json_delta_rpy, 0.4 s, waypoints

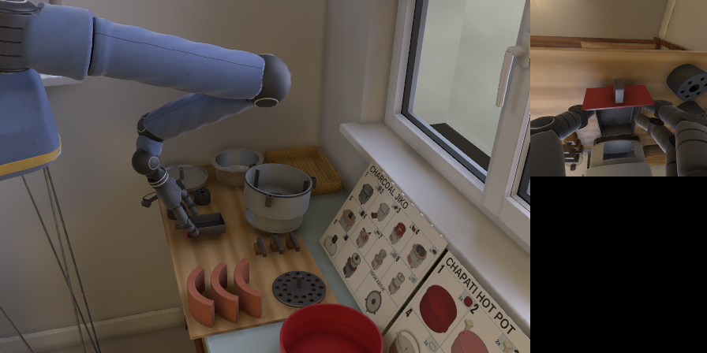R 531 -27 829, 45 -4 -89, 30 95 11, 68, tips 0 -48 176, 15 46 178, -15 39 179. Camera -96 -1410 1847, 47 73 -50, 84 -54 1

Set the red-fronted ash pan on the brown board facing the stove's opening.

{"arm": {"position": {"x": -20.2, "y": 2.5, "z": -19.0}, "rotation": {"roll": 1.0, "pitch": -1.8, "yaw": -0.7}, "grip": 0.35, "thumb": {"thumb_x": 0.0, "thumb_y": 26.0, "thumb_z": -5.0}, "index": {"index_x": 0.0, "index_y": -16.1, "index_z": -2.3}, "middle": {"middle_x": 0.0, "middle_y": -26.9, "middle_z": -7.0}}}
